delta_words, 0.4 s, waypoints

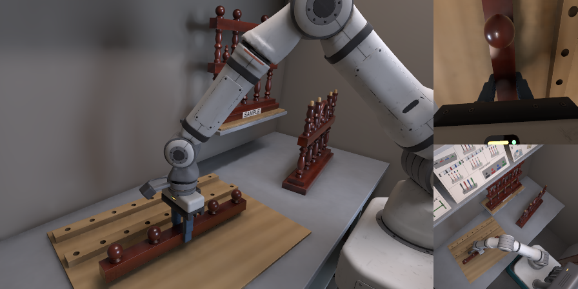R -62 449 555, 0 100 0, -68 0 74, 34. Base. Camera 494, 2 36 93, 100 -6 0

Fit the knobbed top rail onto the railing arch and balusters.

R right 91 up 77 away 107 ccw 3 close 34
